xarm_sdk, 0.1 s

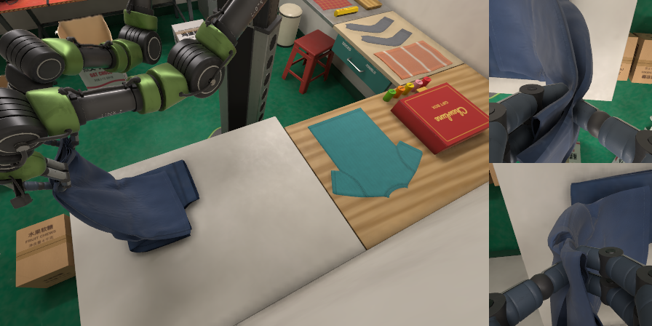R 648 -140 334, 8 11 -99, -80 60 0, 1, tips 0 -6 142, 12 11 145, -12 12 146. L 742 -35 365, -8 -11 -99, 80 -60 0, 0, tips 0 6 141, 12 -10 145, -12 -9 145. Base. Camera 733 429 865, -46 -20 -87, -48 87 5
right.set_servo_cartesian([647.7, -140.2, 334.1, -179.9, 7.9, -126.9])
right.set_gripper_position(5)
right.move_thumb(0.0, -6.5, 141.6)
right.move_index(11.5, 11.2, 145.3)
right.move_middle(-11.5, 11.6, 145.5)
left.set_servo_cartesian([742.2, -35.1, 365.5, -179.8, 7.8, 53.1])
left.set_gripper_position(0)
left.move_thumb(0.0, 6.0, 140.9)
left.move_index(11.5, -9.8, 144.9)
left.move_middle(-11.5, -8.9, 144.9)
base.move(0.0, 0.0, 0.0)

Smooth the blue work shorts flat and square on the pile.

right.set_servo_cartesian([650.4, -142.5, 334.7, -179.9, 7.8, -127.0])
right.set_gripper_position(0)
right.move_thumb(0.0, 15.4, 128.6)
right.move_index(11.5, -9.1, 135.0)
right.move_middle(-11.5, -8.9, 135.0)
left.set_servo_cartesian([749.5, -41.2, 370.1, -179.9, 7.7, 53.1])
left.move_thumb(0.0, -14.1, 129.2)
left.move_index(11.5, 9.5, 135.4)
left.move_middle(-11.5, 10.2, 134.9)
base.move(0.1, -0.1, 0.0)
